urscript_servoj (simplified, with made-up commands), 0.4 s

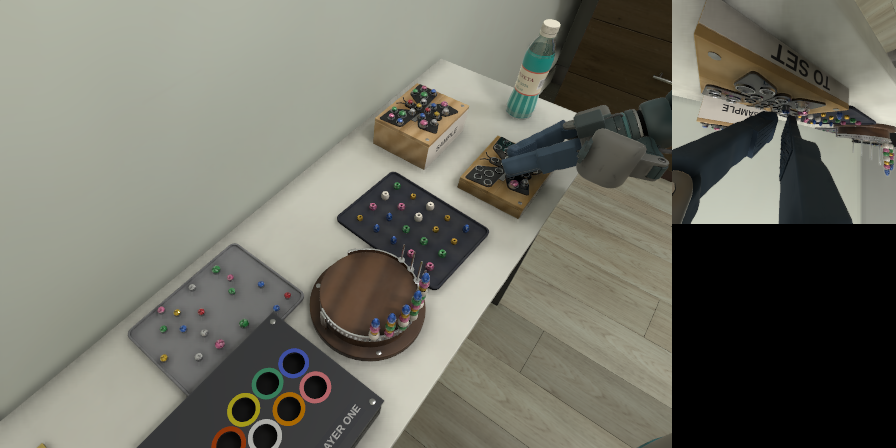R joints 77 57 105 79 61 -152, 358 -450 55, 84 21 -51, -18 98 11, 10. Torso joints 103. Base. Camera 410 145 565, 25 -58 -78, -92 -39 0
servoj([1.3367, 0.9912, 1.8373, 1.3820, 1.0723, -2.6568])
rq_move(227)
set_torso([0.103])
set_base([0.000, 0.000, 0.0000])

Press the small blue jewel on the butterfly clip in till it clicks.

servoj([1.3497, 0.9684, 1.8663, 1.4324, 1.0498, -2.7890])
